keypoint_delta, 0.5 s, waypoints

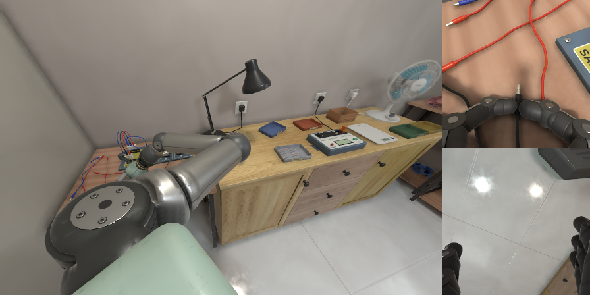R 480 558 -186, 0 100 0, -71 0 71, 126, tips 0 -75 145, 23 74 147, 0 74 147, -23 74 147. L -443 551 454, -70 71 0, 14 13 98, 1, tips 0 12 129, 23 -100 131, 0 -7 132, -23 -99 132. Base. Head 45 38. Camera 552, 0 62 79, 100 0 0

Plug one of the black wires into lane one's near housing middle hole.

R499499501501501499501501499 L499476500500500494501501503t500485491i500512508m500523482r500511508 B500500500
